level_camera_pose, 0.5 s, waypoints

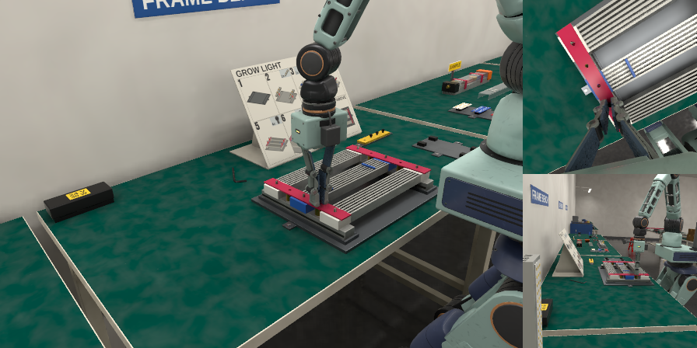R 101 423 776, 1 100 -1, 90 0 43, 8. Base. Camera 1302, -2 43 90, 100 5 0
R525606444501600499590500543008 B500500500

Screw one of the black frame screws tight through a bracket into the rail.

R525606444501600499574498432000
